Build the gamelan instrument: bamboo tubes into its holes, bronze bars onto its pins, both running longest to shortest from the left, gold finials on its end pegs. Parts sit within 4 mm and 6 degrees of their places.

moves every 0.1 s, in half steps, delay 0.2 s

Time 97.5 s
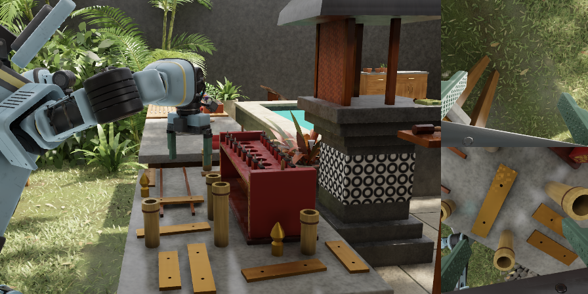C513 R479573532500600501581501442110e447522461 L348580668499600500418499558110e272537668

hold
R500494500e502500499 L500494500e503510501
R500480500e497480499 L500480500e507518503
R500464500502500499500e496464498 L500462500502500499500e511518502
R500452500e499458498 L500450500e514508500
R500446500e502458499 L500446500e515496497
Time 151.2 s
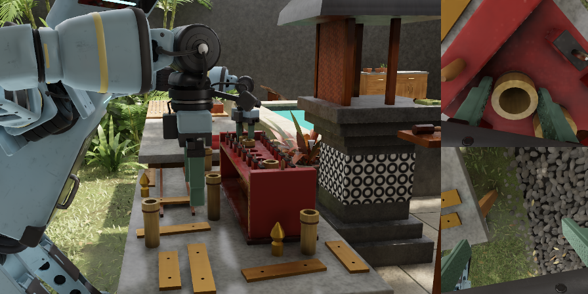C513 R489555410500600501513501401110e416505384 L522586651499600499561500421053e446522652

L500448500e496468498
L497434502e496464498
L489436512500498500500
L480452531500494500500
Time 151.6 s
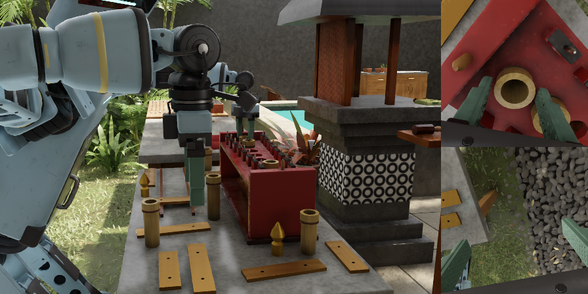C513 R489555410500600501513501401110e416505384 L522580651500600499561500421053e445519652

L464474554501492502500
L450490571500490500517
L444500580500490500500
L441500584502490499500
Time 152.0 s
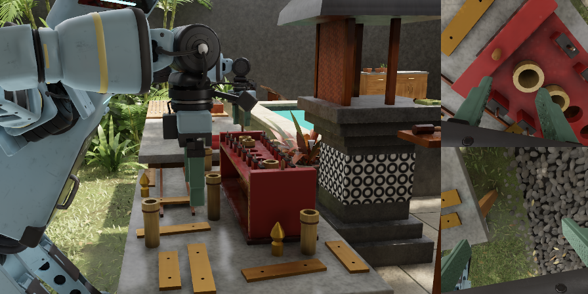C513 R489555410500600501513501401110e416505384 L519569655500600499563500423053e441515655

L443502583500488500500e451502527
L442508581500488500500e451502524
L444516580500488500500
L444524580500488500500
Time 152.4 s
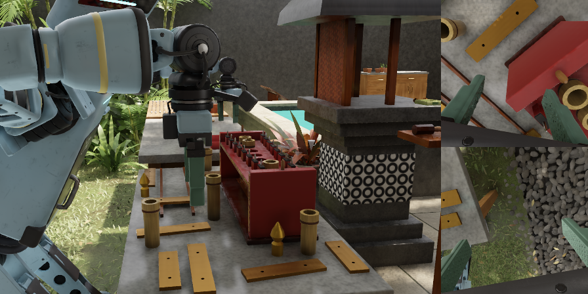C513 R489555410500600501513501401110e416505384 L505569675500600499570500429070e429516662

L445536579501490502500
L447544575503490501500
L453554566502490499500
L461562556500492500500
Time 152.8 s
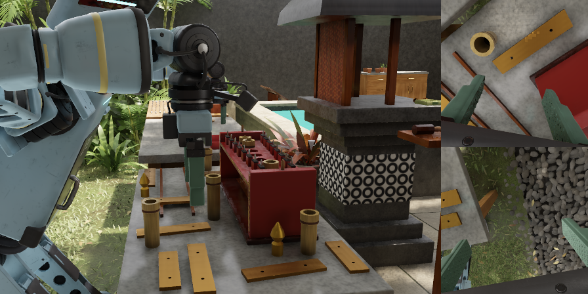C513 R489555410500600501513501401110e416505384 L492574693500600499576500435070e420520667

L476568536500496500500
L490568517e503516501
L498554504
L500536500
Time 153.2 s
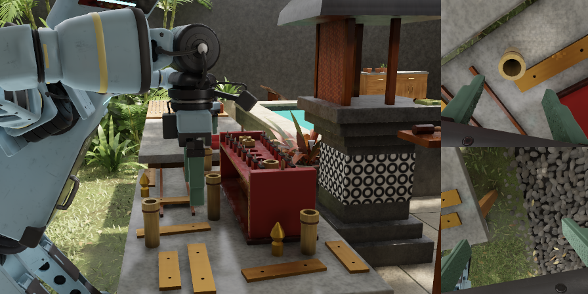C513 R489555410500600501513501401110e416505384 L484588705500600500580500439070e417526668

L500520500
L500506500
hold
hold
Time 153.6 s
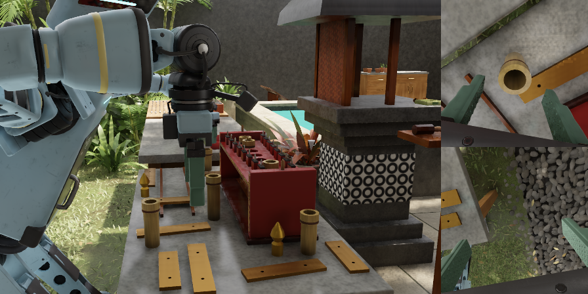C513 R489555410500600501513501401110e416505384 L483596706500600500580500439070e418528668

L499514498
L499532496
L499548496
L499554496
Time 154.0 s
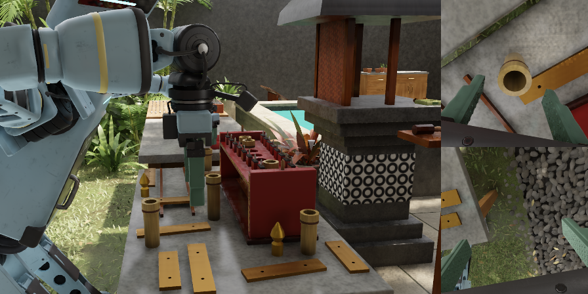C513 R489555410500600501513501401110e416505384 L483599705500600500580500439070e418528668

L499544498
L500528500
L500512500
hold
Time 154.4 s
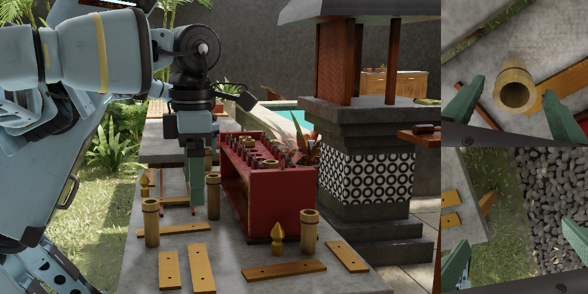C513 R489555410500600501513501401110e416505384 L483609705500600500580500439070e419532668

hold
L498500501500498500460
L498500501500498500460
L500500500500500500460
L500500500500500500460
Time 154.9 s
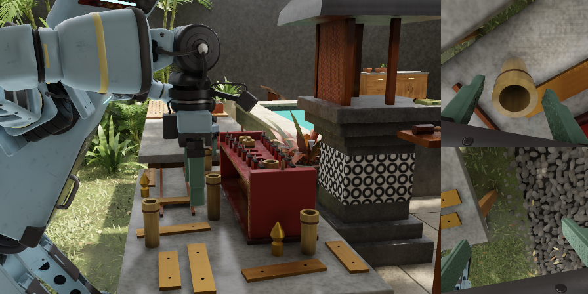C513 R489555410500600501513501401110e416505384 L483610705500600500580500440068e419533667

L500500500500500500490
L500500500500500500490
L500498500500500500490
L500484500
L501466502
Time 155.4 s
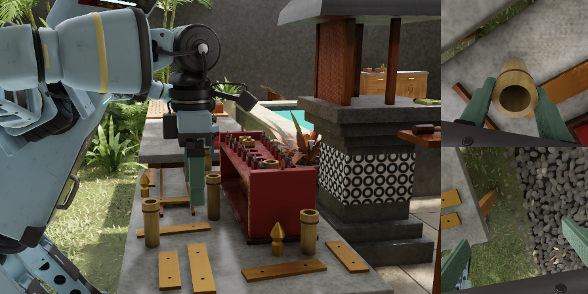C513 R489555410500600501513501401110e416505384 L483610705500600500580500440046e419533667

L500440500
L501418497e486464505
L502404496
L503398491
